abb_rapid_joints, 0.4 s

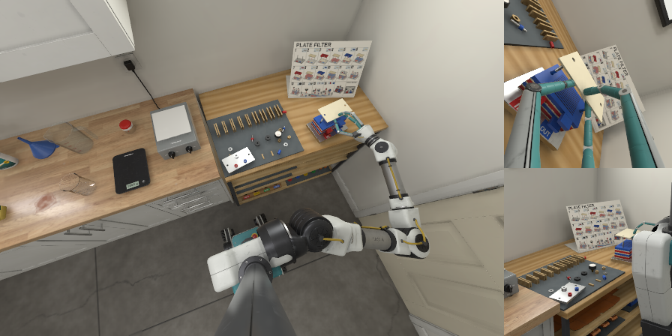R joints 122 126 -114 109 122 -28 11, 475 -670 160, 97 11 -23, 21 -85 49, 30, tips 0 -30 200, -4 -2 190, -25 15 200. Torso joints 335. Base. Camera 66 -33 974, 34 -13 -93, -36 -93 -1
MoveAbsJ [121.5,125.7,-113.5,108.7,121.5,-27.8,11.3], vmax, fine, tool0;
g_MoveTo 29.5;
Set_thumb [0.0,-29.8,199.9];
Set_index [-4.2,-2.0,190.4];
Set_middle [-25.0,14.8,199.8];
Set_torso [334.6];
Set_base [0.0,0.0,0.0];

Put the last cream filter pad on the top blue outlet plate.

MoveAbsJ [122.2,125.6,-115.9,107.9,121.5,-27.2,9.5], vmax, fine, tool0;
g_MoveTo 35.6;
Set_thumb [0.0,-24.6,198.8];
Set_index [-21.7,-12.2,179.7];
Set_middle [-11.7,19.8,197.0];
